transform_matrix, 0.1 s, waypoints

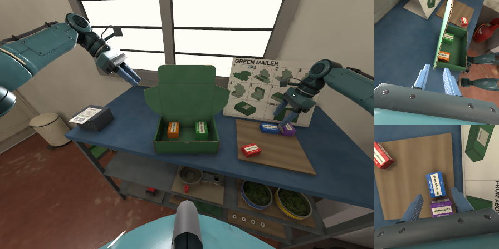R 564 -409 907, 3 25 -97, 99 -13 0, 65. L 601 198 1058, 0 -64 -76, -100 0 0, 32. Base. Head 0 40. Camera 114 0 1247, 77 0 -64, 0 -100 0
right matrix: 0.122 0.992 0.034 0.564 0.960 -0.127 0.250 -0.409 0.252 0.002 -0.968 0.907; gripper: 0.065
left matrix: 0.001 -1.000 -0.005 0.601 -0.765 0.002 -0.644 0.198 0.644 0.004 -0.765 1.058; gripper: 0.032
base: 0.000 0.000 0.000
head: -0.001 0.700

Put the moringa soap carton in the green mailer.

right matrix: 0.156 0.987 0.037 0.567 0.955 -0.160 0.248 -0.394 0.251 -0.003 -0.968 0.873
left matrix: 0.002 -1.000 0.002 0.600 -0.768 -0.003 -0.641 0.198 0.641 0.000 -0.768 1.058
